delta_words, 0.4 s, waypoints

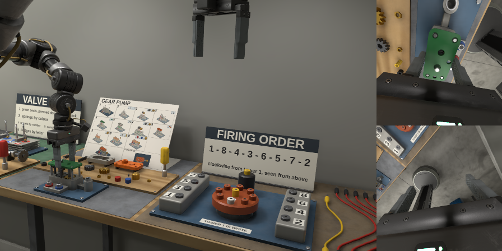R 58 -2 681, 0 100 0, 61 0 -79, 110. L -425 394 1124, 0 100 0, -39 0 -92, 58. Camera 484, 1 22 98, 100 -3 0

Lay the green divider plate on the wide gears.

R right 0 L down 11 near 1 tipaway 0 close 10
